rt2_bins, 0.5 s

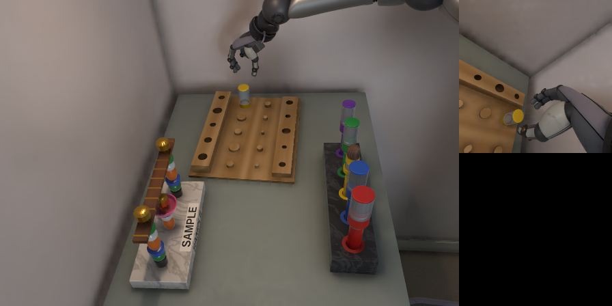R 660 -395 132, -1 0 -100, 91 -42 -1, 41, tips 13 12 105, 20 66 105, 5 66 105, -8 34 55. Base. Camera 475 486 687, 21 -70 -68, -98 -19 -10

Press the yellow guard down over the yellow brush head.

0 132 124 108 128 128 125 125 128 128 128 128 128 128 128 128 128 128 128 128 128 128 128
